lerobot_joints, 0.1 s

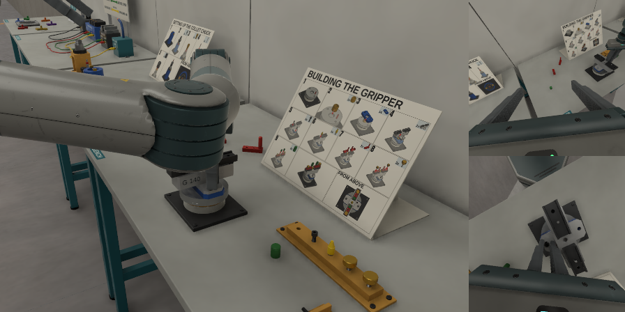R joints 81 39 -87 102 -97 89 -83, 602 -198 890, 0 0 -100, 56 83 0, 16. L joints 54 71 -8 144 -94 93 40, 481 332 1194, 71 -24 -66, -36 -93 -4, 128. Torso joints 700. Base. Camera 229 -941 1353, 45 78 -43, 87 -50 0
{"right_j1.pos": 80.8, "right_j2.pos": 39.2, "right_j3.pos": -86.7, "right_j4.pos": 102.5, "right_j5.pos": -97.4, "right_j6.pos": 89.0, "right_j7.pos": -82.8, "right_grip.pos": 12, "left_j1.pos": 53.7, "left_j2.pos": 70.6, "left_j3.pos": -7.6, "left_j4.pos": 144.1, "left_j5.pos": -94.1, "left_j6.pos": 93.4, "left_j7.pos": 40.1, "left_grip.pos": 100, "t1.pos": 699.7, "forward.pos": 0.0, "left.pos": 0.0, "turn_left.pos": 0.0}

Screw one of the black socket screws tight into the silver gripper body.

{"right_j1.pos": 81.8, "right_j2.pos": 39.4, "right_j3.pos": -88.0, "right_j4.pos": 102.7, "right_j5.pos": -96.7, "right_j6.pos": 87.8, "right_j7.pos": -121.2, "right_grip.pos": 12, "left_j1.pos": 53.9, "left_j2.pos": 70.6, "left_j3.pos": -7.7, "left_j4.pos": 144.0, "left_j5.pos": -94.1, "left_j6.pos": 93.5, "left_j7.pos": 40.1, "left_grip.pos": 100, "t1.pos": 699.4, "forward.pos": 0.0, "left.pos": 0.0, "turn_left.pos": 0.0}
